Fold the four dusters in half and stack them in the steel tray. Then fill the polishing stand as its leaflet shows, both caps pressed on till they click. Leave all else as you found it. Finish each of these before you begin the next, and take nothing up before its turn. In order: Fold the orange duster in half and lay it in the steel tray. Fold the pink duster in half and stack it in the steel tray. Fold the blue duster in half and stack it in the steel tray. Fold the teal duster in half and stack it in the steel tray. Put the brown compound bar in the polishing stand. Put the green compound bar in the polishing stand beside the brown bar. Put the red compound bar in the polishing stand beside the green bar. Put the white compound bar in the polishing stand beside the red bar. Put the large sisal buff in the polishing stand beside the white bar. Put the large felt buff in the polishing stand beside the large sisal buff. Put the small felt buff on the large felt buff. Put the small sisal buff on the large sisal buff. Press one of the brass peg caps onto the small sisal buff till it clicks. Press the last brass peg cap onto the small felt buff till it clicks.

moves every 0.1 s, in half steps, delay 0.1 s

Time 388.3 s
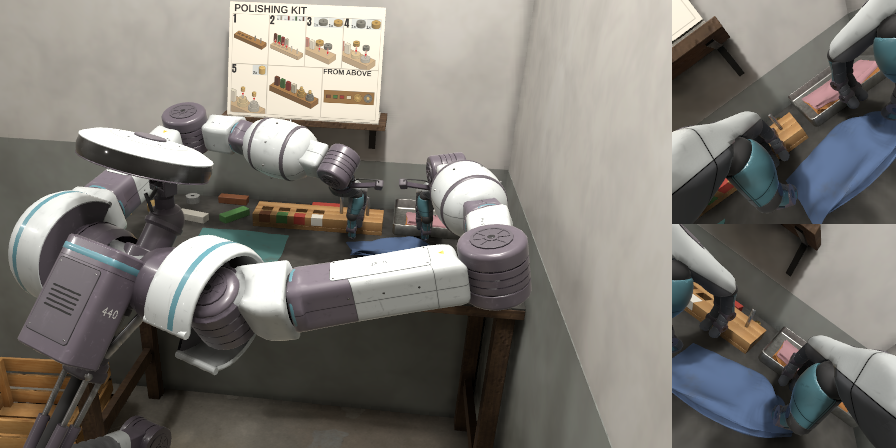C525 R565679628500600506502494600034t522532653i530586654m505587654e573626485 L519680633501600506480506402040t522473653i530412654m506412655e407621651

R489516499494500499500t500499500i500501500m501500500e502506510 L499518497495500502500i500498500m500499500
R492518498496498500500i500502501m500499500e502508510 L499516497i500496501
R494522499496498500500 L498516499496498500500
R496520500 L498518499
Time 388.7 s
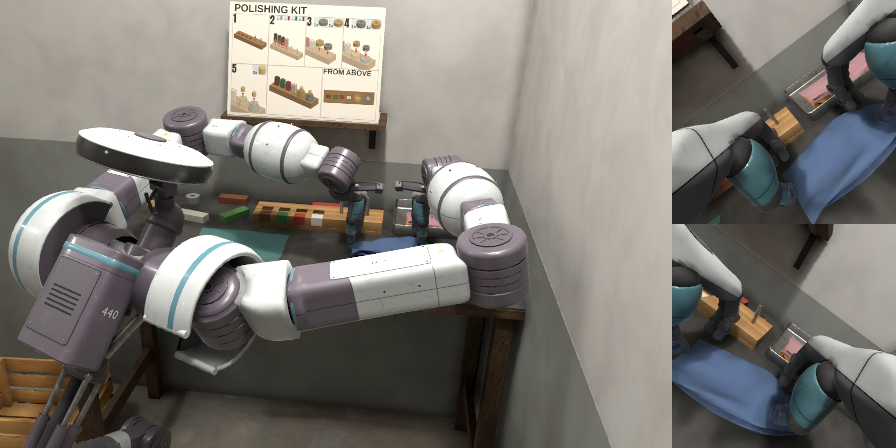C525 R562682628500600502502498600032t522533653i530585655m506585654e573626487 L518684632500600502480502402039t521472653i530412655m506412654e407624652

R497520501497500501500 L499514502497500501500
R498516499 L500512500
R500510500 L500508500497500501500e497500501
R500504500 Le498494499
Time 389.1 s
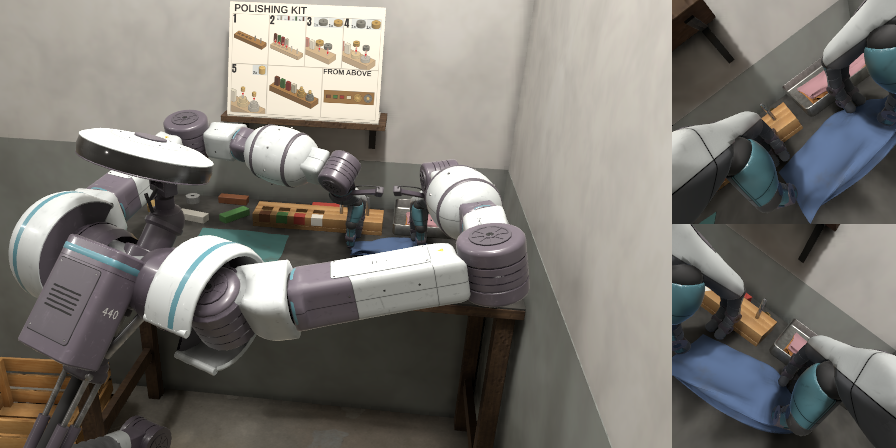C525 R562686628500600500502500600033t521531653i530585655m505585654e573626488 L518687632500600500481500402040t521472653i530412655m506412654e407626653

L500500500
hold
hold
R500502500
R503504499 L503502499
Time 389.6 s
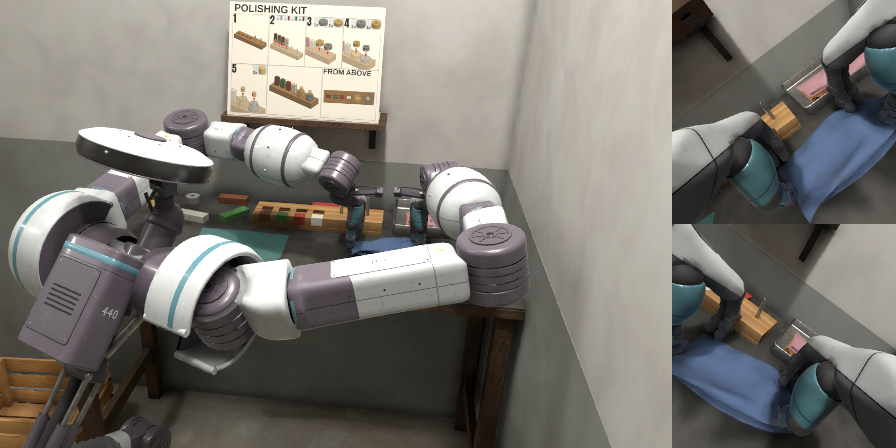C525 R562686628500600500502500600033t521531653i530585655m505585654e573626488 L518687632500600499481499402040t521472653i530412655m506412654e407626652

R505508498 L506506496
R507510499 L508508497
R507512499 L508508497
R504508497 L505506498
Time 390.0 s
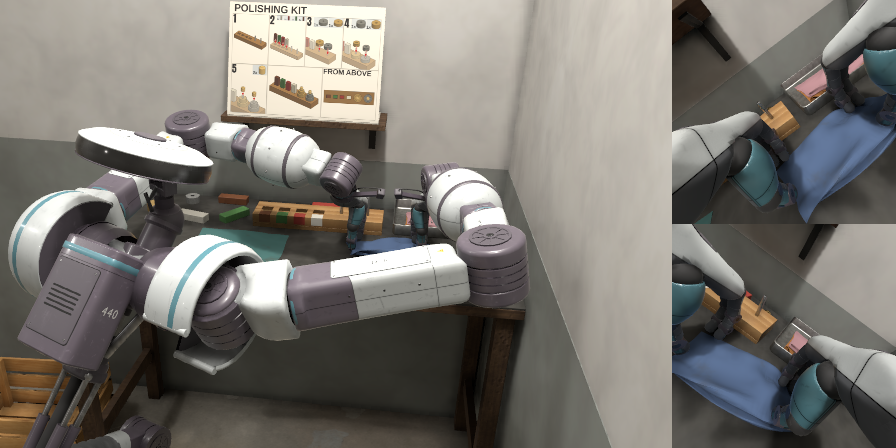C525 R563688628500600500502500600033t521531653i530585655m505585654e573627488 L519688632500600499481499402040t521472653i530412655m506412654e408626652

R501506498 L503504499
R500504500m500501500 L500504500
R500506500 L500506500
Ri500499499 L500506500
